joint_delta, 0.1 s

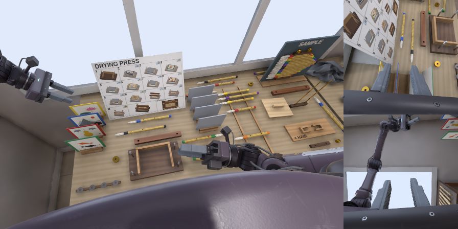R joints 36 77 -109 122 31 44 -54, 276 -80 1089, 27 95 15, 8 13 -99, 35. L joints 89 42 -113 47 -65 55 -167, 591 299 1049, -3 -64 -77, -100 0 3, 35. Torso joints 877. Base. Head -12 59. Camera 122 -13 1572, 50 -10 -86, -20 -98 0

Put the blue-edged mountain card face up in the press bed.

R498505506506495498499500 L502502503503495498498500 T478 E501499
